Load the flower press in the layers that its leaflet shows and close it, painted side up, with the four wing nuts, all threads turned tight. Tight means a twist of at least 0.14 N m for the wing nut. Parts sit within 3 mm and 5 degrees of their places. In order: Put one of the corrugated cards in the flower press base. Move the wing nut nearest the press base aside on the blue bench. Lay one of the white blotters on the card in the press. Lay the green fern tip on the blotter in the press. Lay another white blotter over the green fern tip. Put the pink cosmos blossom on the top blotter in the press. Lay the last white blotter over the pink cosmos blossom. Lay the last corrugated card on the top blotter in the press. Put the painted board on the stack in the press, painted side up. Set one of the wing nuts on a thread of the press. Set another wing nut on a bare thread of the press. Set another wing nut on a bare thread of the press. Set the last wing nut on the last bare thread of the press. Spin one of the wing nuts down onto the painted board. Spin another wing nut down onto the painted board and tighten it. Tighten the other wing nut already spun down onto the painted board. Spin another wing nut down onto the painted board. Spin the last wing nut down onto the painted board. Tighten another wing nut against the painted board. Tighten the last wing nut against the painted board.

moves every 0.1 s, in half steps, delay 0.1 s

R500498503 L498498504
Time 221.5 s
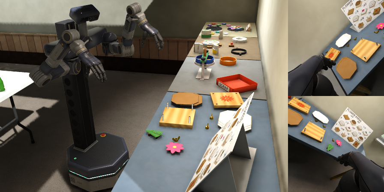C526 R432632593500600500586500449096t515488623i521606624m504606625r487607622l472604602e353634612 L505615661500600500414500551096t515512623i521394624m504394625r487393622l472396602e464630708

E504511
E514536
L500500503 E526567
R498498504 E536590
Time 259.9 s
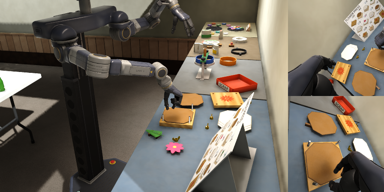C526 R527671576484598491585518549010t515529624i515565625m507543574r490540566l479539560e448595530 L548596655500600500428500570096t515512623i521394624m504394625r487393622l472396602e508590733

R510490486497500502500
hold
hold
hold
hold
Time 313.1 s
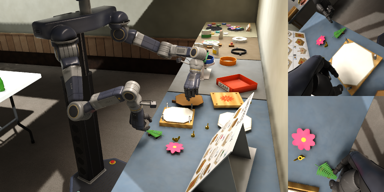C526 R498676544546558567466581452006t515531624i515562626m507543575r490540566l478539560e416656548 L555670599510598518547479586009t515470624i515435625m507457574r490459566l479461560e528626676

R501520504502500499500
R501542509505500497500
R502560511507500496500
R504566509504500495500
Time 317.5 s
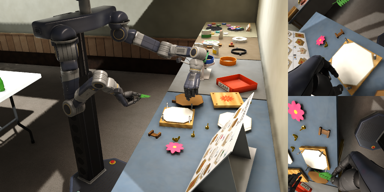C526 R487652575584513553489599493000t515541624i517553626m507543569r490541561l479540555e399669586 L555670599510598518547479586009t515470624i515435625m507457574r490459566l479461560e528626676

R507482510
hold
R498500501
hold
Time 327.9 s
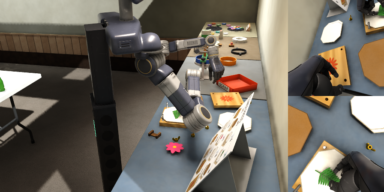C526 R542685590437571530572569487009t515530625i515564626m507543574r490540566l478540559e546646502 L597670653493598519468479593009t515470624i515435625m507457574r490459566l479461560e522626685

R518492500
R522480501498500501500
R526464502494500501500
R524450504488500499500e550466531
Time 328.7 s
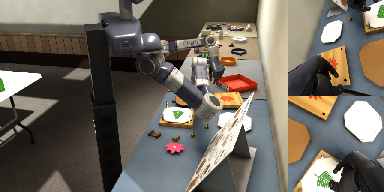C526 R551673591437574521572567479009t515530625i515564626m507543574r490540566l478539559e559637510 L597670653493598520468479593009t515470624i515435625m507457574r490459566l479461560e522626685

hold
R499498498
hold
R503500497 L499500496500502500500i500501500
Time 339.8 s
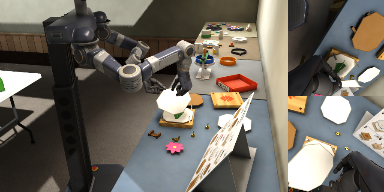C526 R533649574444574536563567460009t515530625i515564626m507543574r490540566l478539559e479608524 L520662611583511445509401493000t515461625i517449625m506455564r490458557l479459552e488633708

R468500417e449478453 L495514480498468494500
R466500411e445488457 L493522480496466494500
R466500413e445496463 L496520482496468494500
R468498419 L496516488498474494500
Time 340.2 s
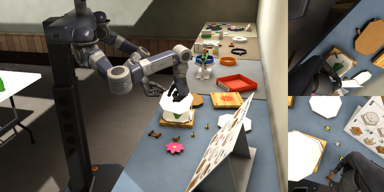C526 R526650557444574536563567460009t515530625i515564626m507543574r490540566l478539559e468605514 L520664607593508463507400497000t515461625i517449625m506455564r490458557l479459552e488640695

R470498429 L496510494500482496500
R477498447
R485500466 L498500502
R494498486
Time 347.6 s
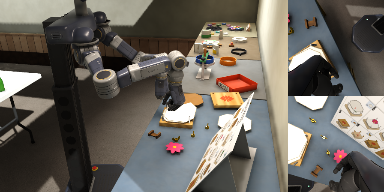C526 R520650539443574536563567460009t515530625i515564626m507543574r490540566l478539559e457606508 L514671615504570572504428570006t515468624i515438626m506457574r490460566l478461559e489638664

L510500514502440500500
L512500514502442500500
L516500514504442500500
L518500512504442500500
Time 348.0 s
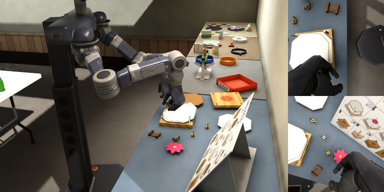C526 R520650539443574536563567460009t515530625i515564626m507543574r490540566l478539559e457606508 L516671617472568568473427563006t515468624i516438626m506456574r490460566l478461559e489638664

L518498510502442502500
L520498509502440502500
L524498509502440500500
L526500509502442500500
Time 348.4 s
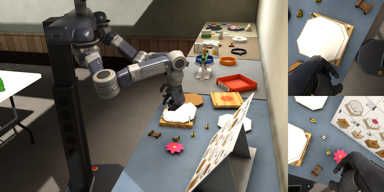C526 R520650539443574536563567460009t515530625i515564626m507543574r490540566l478539559e457606508 L520671618444566550450425543006t515468624i516438626m506456574r490460566l478461559e490637663

L526500507500442502500
L528500505500442502500
L530498505500442502500
L532498505500442502500
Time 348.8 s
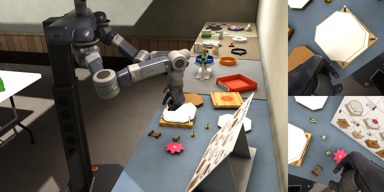C526 R520650539443574536563567460009t515530625i515564626m507543574r490540566l478539559e457606508 L526671618427565521437424517006t515468624i516438626m506456574r490460566l478461559e491635664

L532498505500440502500e510488508
L530500505500440502500e508490510
L528500505500442502500
L528500505500442502500
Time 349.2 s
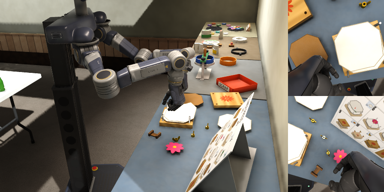C526 R520650539443574536563567460009t515530625i515564626m507543574r490540566l478539559e457606508 L533671617424563487438422488006t515468624i516438626m506456574r490460566l478461559e492633665

L528498505498440502500
L526498503498440502500
L524500503498442502500
L524500503498442502500
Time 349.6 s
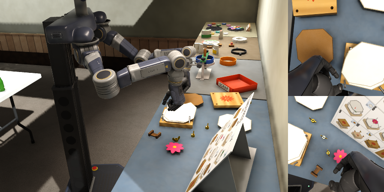C526 R520650539443574536563567460009t515530625i515564626m507543574r490540566l478539559e457606508 L540671616436562454450421464006t515468624i516438626m506456574r490460566l478461559e492635667

L524498503498440500500
L524498503498442500500
L522498501498446502500
L516500502498458502500
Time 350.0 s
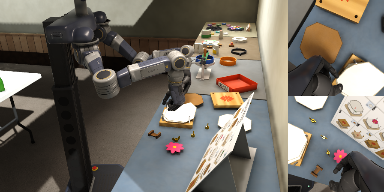C526 R520650539443574536563567460009t515530625i515564626m507543574r490540566l478539559e457606508 L547671616461560430471420447006t515468624i516438626m506456574r490460566l478461559e489639668

L508500500498472500500
hold
L498498502
L498498502500500500500
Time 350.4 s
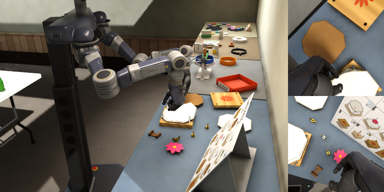C526 R520650539443574536563567460009t515530625i515564626m507543574r490540566l478539559e457606508 L549671615473559424481420444006t515468624i516438626m506456574r490460566l478461559e488641668

hold
L498504502
L496524496494500500500
L494548492488502502500
L492556492490502502500
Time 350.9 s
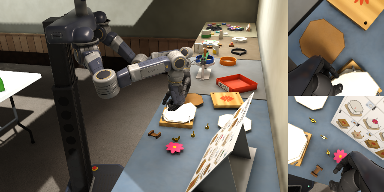C526 R520650539443574536563567460009t515530625i515564626m507543574r490540566l478539559e457606508 L549675614473557422481418446006t515468624i516438626m506456574r490460566l478461559e487642668

L494550494492502502500
L492532488
L490514482
L489502480
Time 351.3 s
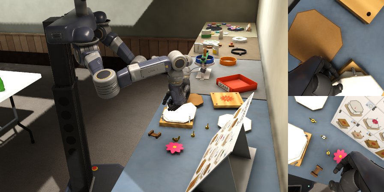C526 R520650539443574536563567460009t515530625i515564626m507543574r490540566l478539559e457606508 L548684612471553420482415450006t515468624i516438626m506456574r490460566l478461559e485644668

L490498482
L494498490
hold
hold
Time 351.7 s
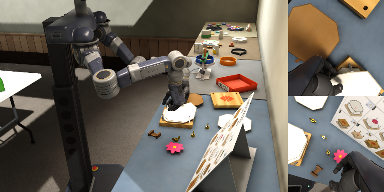C526 R520650539443574536563567460009t515530625i515564626m507543574r490540566l478539559e457606508 L547684608471553420482415450006t515468624i516438626m506456574r490460566l478461559e484645666

hold
L498494502496498500500t500495500i501506500
L498490504492498502500
L498490506484500506500t500495500i501506500
L498492508476500509500t500495500i500506500
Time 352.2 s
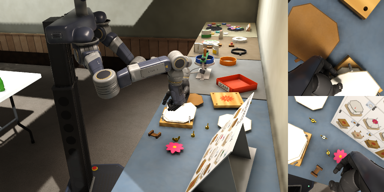C526 R520650539443574536563567460009t515530625i515564626m507543574r490540566l478539559e457606508 L547683608472551419483414452001t515465625i516442626m506456574r490460566l478461559e484645667

L500494510472500509500t500495500i500506500
L500494510470500509500
L500494508476500509500t500499499i501504499
L498492504484500506500t500495498i501507498m500500499r500500499l501500499
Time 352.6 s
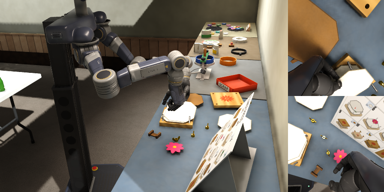C526 R520650539443574536563567460009t515530625i515564626m507543574r490540566l478539559e457606508 L547681610469532411489405470000t515461625i516447626m506456574r490460566l478461559e484645669

L498482502486500504500t500493497i501509497m501500497r500500497l501500497
L498474504486500504500t500492497
L498468504486500504500m500500497r500500497
L498470504484500504500t501492498m500500497r500500497l500500498
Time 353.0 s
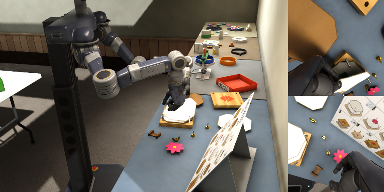C526 R520650539443574536563567460009t515530625i515564626m507543574r490540566l478539559e457606508 L547678610468520408493402481000t515461624i517449626m506456572r490460563l479461557e484645670

L498480504m500500497l500500498
L496492502496500502500m500500497r500500497l500499498
hold
Lm500500497r500499498l500499498
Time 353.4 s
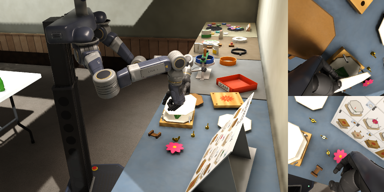C526 R520650539443574536563567460009t515530625i515564626m507543574r490540566l478539559e457606508 L547673610467512406496401489000t515460624i517448626m506456568r490460561l479461555e485645670

hold
hold
L494486504498498500500m500499499r499499499l500499499e500502508
L488474504496496500500
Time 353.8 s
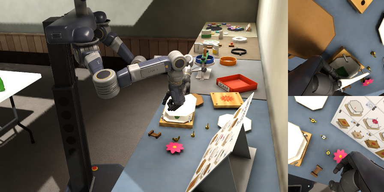C526 R520650539443574536563567460009t515530625i515564626m507543574r490540566l478539559e457606508 L547673610467512406496401489000t515460624i516448626m506456565r490459559l478460553e485644670

L478474505494492502500
L472480505492488502500
L476486505492488502500
L484490504494492502500
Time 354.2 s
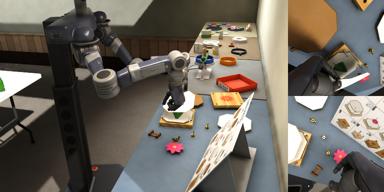C526 R520650539443574536563567460009t515530625i515564626m507543574r490540566l478539559e457606508 L544668610473508404498400492000t515460624i516448626m506455565r490458558l478459552e480650671

hold
L496498502
hold
hold
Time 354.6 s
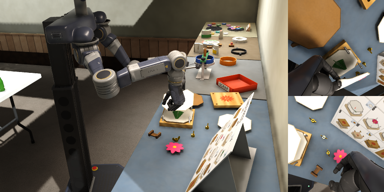C526 R520650539443574536563567460009t515530625i515564626m507543574r490540566l478539559e457606508 L542667611476506403499400495000t515460624i516448626m506455565r490458558l478459552e477652671

L496496496508498500500
L494492488518498500500
L492492482528498501500
L492496482532498501500
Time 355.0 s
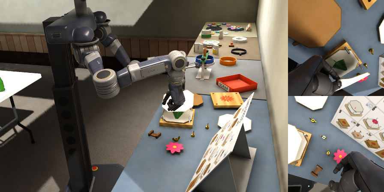C526 R520650539443574536563567460009t515530625i515564626m507543574r490540566l478539559e457606508 L542667609477512403499401488000t515460624i516448626m506455565r490458558l478459552e477652671

L494500482530498501500
L494506482528500501500
L494506488522502501500
L496504492514502500500
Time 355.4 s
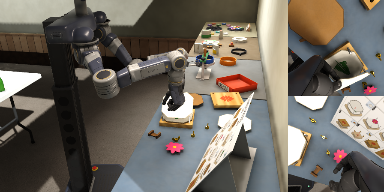C526 R520650539443574536563567460009t515530625i515564626m507543574r490540566l478539559e457606508 L541668605478533408500406466000t515460624i516448626m506455565r490458558l478459552e481648667

hold
hold
hold
Lt501496499i501504499
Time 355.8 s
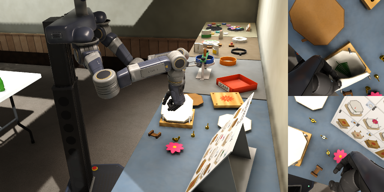C526 R520650539443574536563567460009t515530625i515564626m507543574r490540566l478539559e457606508 L540669604477539411500408460000t515460624i516448626m506455565r490458558l478459552e482647666

L498496500t501500500i500501500
Lt500502500i500499500
L498494500t500503500i500497500
L498492504t500503500i500495500
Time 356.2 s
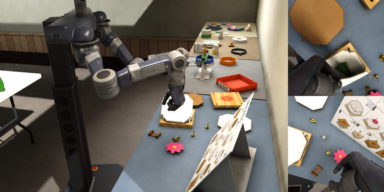C526 R520650539443574536563567460009t515530625i515564626m507543574r490540566l478539559e457606508 L540669604477539411500408460000t515462625i516448626m506455565r490458558l478459552e482647666

L500490508t500507500i498488500m500501502r500500502l500500502
L502490512t500510499i497480499m500501505r500501504l501502503
L502494512t500507499i498487499m500501507l500501503
L502506514t500502499i500495499r500500504l501502503
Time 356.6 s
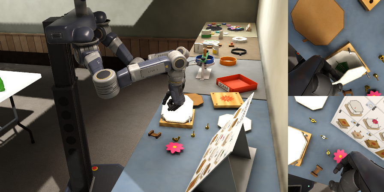C526 R520650539443574536563567460009t515530625i515564626m507543574r490540566l478539559e457606508 L541667605477539411500408460005t515469625i515440626m506456567r490459560l478459554e482646666

L502520516502500500500t500499500i500503500m500500504r500499503l501502503
L502534518512500498500r500500502l501501503
L500544518522500495500i500502500m500500502r500500502
L500546516526500493500
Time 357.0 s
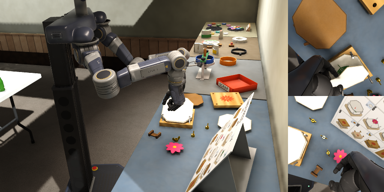C526 R520650539443574536563567460009t515530625i515564626m507543574r490540566l478539559e457606508 L542671608477542412499410457010t515471624i515435625m506457573r490459564l479462558e482647667

L500546510526500493500l500500501
L498538506528500493500r500501501
L498528504526498493500
L500514504516498496500
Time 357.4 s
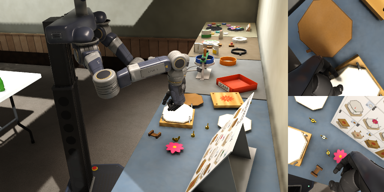C526 R520650539443574536563567460009t515530625i515564626m507543574r490540566l478539559e457606508 L542682610479560423495420440009t515471624i515435625m507457574r490459565l479461559e482647666

L500504508
L500496516
L501492522
L503478526500500498500
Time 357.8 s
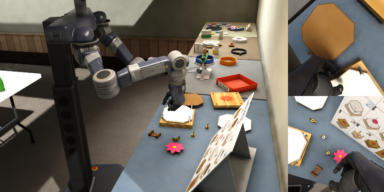C526 R520650539443574536563567460009t515530625i515564626m507543574r490540566l478539559e457606508 L543684612481566427495425434009t515471624i515435625m507457574r490460566l479461559e482646666

L503462528504502496500
L503448524510502490500
L498444518514500488500
L496454512512500490500
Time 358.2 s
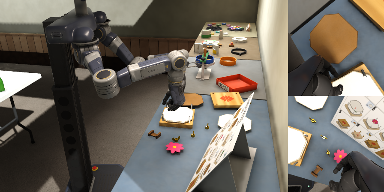C526 R520650539443574536563567460009t515530625i515564626m507543574r490540566l478539559e457606508 L544677617483569429491428432009t515471624i515435625m507457574r490460566l479461559e483646668

L498470508508500492500
L498486506
hold
L498498502
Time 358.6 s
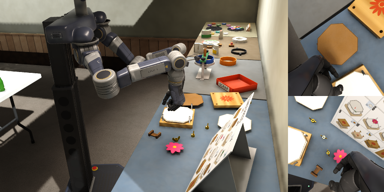C526 R520650539443574536563567460009t515530625i515564626m507543574r490540566l478539559e457606508 L544670619488574434487433427009t515471624i515435625m507457574r490460566l479461559e484645668

hold
L498502500
L494522490
L491546478
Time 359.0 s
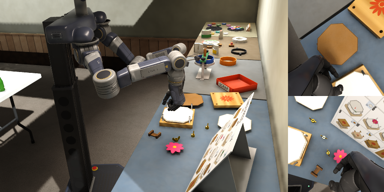C526 R520650539443574536563567460009t515530625i515564626m507543574r490540566l478539559e457606508 L544671619488574434487433427009t515471624i515435625m507457574r490460566l479461559e484645668

L489562474e488512498
L489564476
L494548484
L496528490
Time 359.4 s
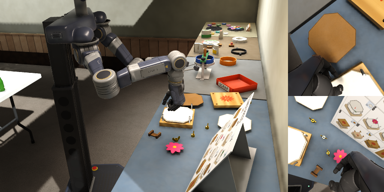C526 R520650539443574536563567460009t515530625i515564626m507543574r490540566l478539559e457606508 L542684613488574434487433427009t515471624i515435625m507457574r490460566l479461559e481648667

L496512492
L496500494
L498480508
L503460524
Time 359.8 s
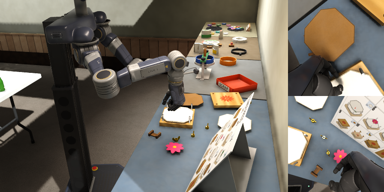C526 R520650539443574536563567460009t515530625i515564626m507543574r490540566l478539559e457606508 L542686611488574434487433427009t515471624i515435625m507457574r490460566l479461559e480648666

L507442534
L507434534
L505444526
L502460518
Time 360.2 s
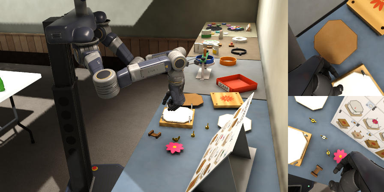C526 R520650539443574536563567460009t515530625i515564626m507543574r490540566l478539559e457606508 L544674618488574434487433427009t515471624i515435625m507457574r490460566l479461559e483647668

L500478510
L498492504
hold
hold
L494522490
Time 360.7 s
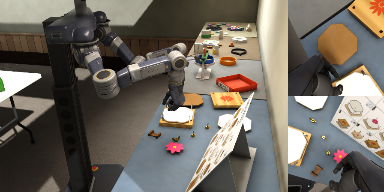C526 R520650539443574536563567460009t515530625i515564626m507543574r490540566l478539559e457606508 L544670619488574434487433427009t515471624i515435625m507457574r490460566l479461559e484645669

L491544478
L487560470
L489562470
L491550480
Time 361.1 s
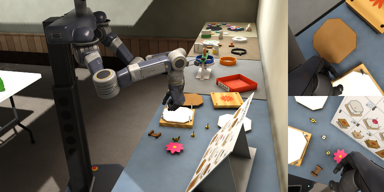C526 R520650539443574536563567460009t515530625i515564626m507543574r490540566l478539559e457606508 L543678615488574434487433427009t515471624i515435625m507457574r490460566l479461559e482647667

L494534492
L496516496
L496500496
L500480508
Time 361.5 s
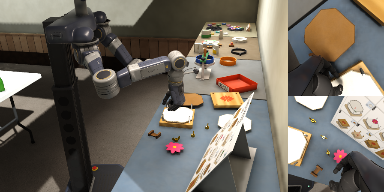C526 R520650539443574536563567460009t515530625i515564626m507543574r490540566l478539559e457606508 L542687611488574434487433427009t515471624i515435625m507457574r490460566l479461559e480649666

L505462524
L507442534
L507432534
L505442528e522482511
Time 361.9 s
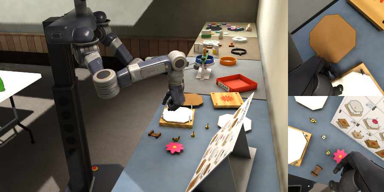C526 R520650539443574536563567460009t515530625i515564626m507543574r490540566l478539559e457606508 L543679615488574434487433427009t515471624i515435625m507457574r490460566l479461559e481648667

L503460520
L500478510
hold
hold
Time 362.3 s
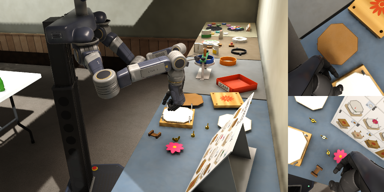C526 R520650539443574536563567460009t515530625i515564626m507543574r490540566l478539559e457606508 L544670619488574434487433427009t515471624i515435625m507457574r490460566l479461559e484645669

hold
B500501497
B502502486
B504505472
